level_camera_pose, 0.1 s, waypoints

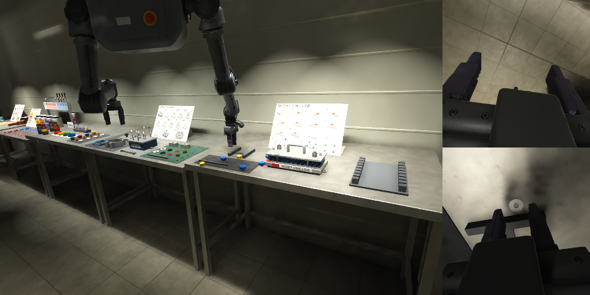R 35 457 1504, 1 100 0, 56 0 83, 35. L -634 245 1402, 0 100 0, 94 0 -33, 94. Base. Camera 505, -2 30 95, 100 8 0
R509614626501600500556500583035 L342561600500600500594500467094 B500500500

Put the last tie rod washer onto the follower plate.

R509616625500600500556500583035
